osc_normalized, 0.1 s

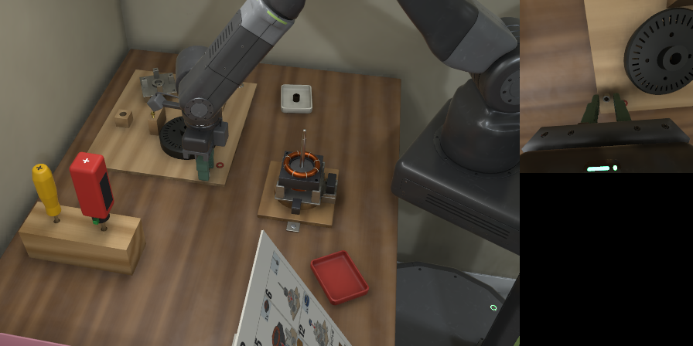R 484 286 830, 0 0 -100, 42 -91 0, 26. Camera -86 896 1633, 42 -58 -70, -81 -59 1

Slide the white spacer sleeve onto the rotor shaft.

[0.000, 0.000, 0.000, 0.000, 0.000, 0.000, 0.54]
